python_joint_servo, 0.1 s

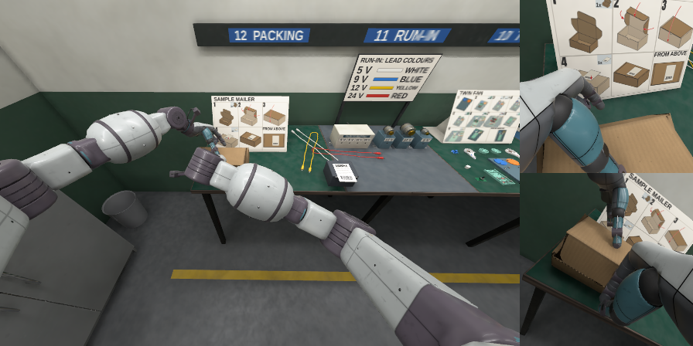R joints 68 8 -63 105 6 -100 65, 667 165 113, 9 0 -100, 100 -3 9, 0, tips 21 49 152, 25 66 155, 9 55 86. L joints 92 44 -77 74 93 -49 37, 871 191 126, -21 -58 -79, -97 2 25, 88, tips 25 23 148, 22 -115 155, 8 -54 93. Torso joints 482. Base. Head 0 46. Camera 192 -1 647, 70 0 -72, 0 -100 0
right.servo_j([1.191, 0.140, -1.102, 1.832, 0.109, -1.752, 1.143])
right.gripper.move(0.000)
right.move_thumb(0.021, 0.049, 0.152)
right.move_index(0.025, 0.066, 0.155)
right.move_middle(0.009, 0.055, 0.086)
left.servo_j([1.604, 0.774, -1.337, 1.297, 1.622, -0.852, 0.639])
left.gripper.move(0.088)
left.move_thumb(0.025, 0.023, 0.148)
left.move_index(0.022, -0.115, 0.155)
left.move_middle(0.008, -0.054, 0.093)
torso.move(0.482)
base.move(0.000, 0.000, 0.000)
head.move(0.002, 0.802)

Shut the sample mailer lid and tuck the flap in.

right.servo_j([1.194, 0.137, -1.102, 1.825, 0.110, -1.750, 1.141])
right.move_thumb(0.022, 0.053, 0.152)
right.move_index(0.026, 0.063, 0.154)
right.move_middle(0.009, 0.054, 0.086)
left.servo_j([1.576, 0.787, -1.337, 1.317, 1.593, -0.782, 0.610])
left.gripper.move(0.068)
left.move_thumb(0.002, 0.001, 0.150)
base.move(0.000, 0.000, 0.001)
